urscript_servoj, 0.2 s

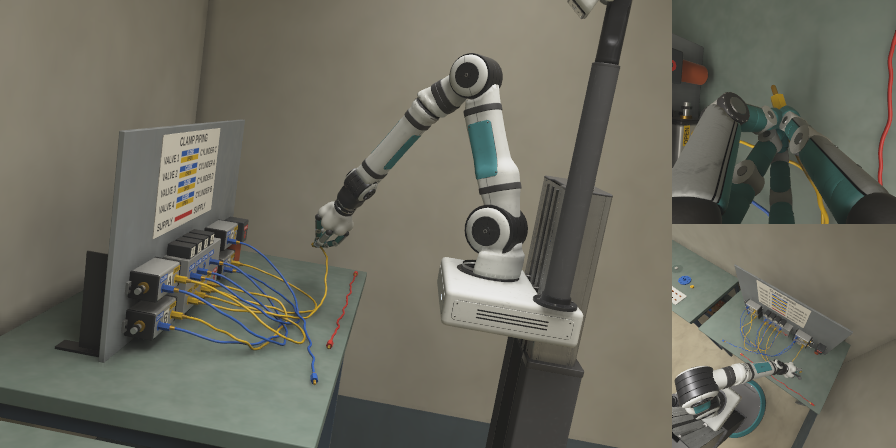R joints 29 13 131 -93 14 -66, 496 -311 142, 39 -49 -78, -45 64 -63, 5, tips 0 -13 142, 7 -5 151, 6 5 146, -9 5 147, -2 -3 149. Torso joints 702. Base. Camera 285 1620 565, 9 -98 -19, -98 -12 15
servoj([0.5071, 0.2310, 2.2856, -1.6247, 0.2441, -1.1584])
rq_move(247)
set_thumb([0.000, -0.013, 0.142])
set_index([0.007, -0.005, 0.151])
set_middle([0.006, 0.005, 0.146])
set_ring([-0.009, 0.005, 0.147])
set_little([-0.002, -0.003, 0.149])
set_torso([0.702])
set_base([0.000, 0.000, 0.0000])

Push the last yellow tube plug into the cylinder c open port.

servoj([0.5500, 0.2263, 2.2527, -1.5165, 0.0299, -1.4796])
rq_move(217)
set_thumb([0.000, 0.002, 0.131])
set_index([-0.038, 0.012, 0.112])
set_middle([-0.017, -0.024, 0.113])
set_ring([0.017, -0.023, 0.114])
set_little([0.039, 0.014, 0.111])
set_base([0.000, 0.000, 0.0001])
